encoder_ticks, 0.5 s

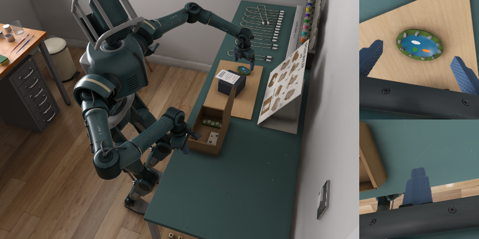R joints 89 56 -92 123 -102 84 -112, 412 -204 152, 18 0 -98, 1 -100 0, 0. L joints 89 64 -110 66 -90 68 -116, 505 539 66, 7 13 -99, 86 -51 -1, 108. Torso joints 398. Base. Camera 697 -909 1220, -26 61 -75, 94 34 -5
3056,2680,1006,3449,890,3007,773,0,3066,2771,798,2799,1028,2819,723,108,398,0,0,2048

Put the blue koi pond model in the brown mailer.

3056,2679,1005,3448,890,3008,773,0,3032,2754,800,2771,1037,2785,685,108,398,0,0,2048
